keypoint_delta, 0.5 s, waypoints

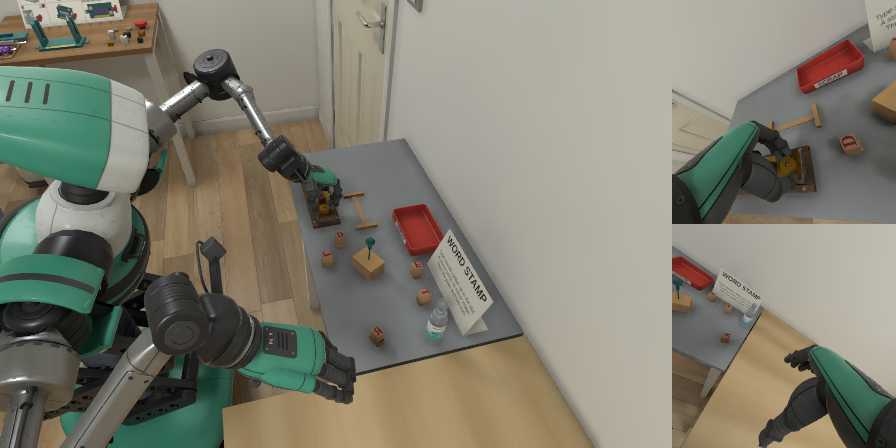R -54 539 242, 0 100 0, 100 0 10, 96, tips 15 -12 123, 21 106 124, 4 106 125, -13 107 122, -28 104 102. L -39 723 756, -3 100 -1, -83 -2 -56, 24, tips 16 -28 124, 23 -67 125, 6 -67 125, -10 -40 62, -21 -39 56. Camera 765, -1 72 69, 100 1 0

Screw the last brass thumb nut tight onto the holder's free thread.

R500500500500499500500499500 L500499499519501514482499493t502474491i499514496m499512496r500500501l500500501
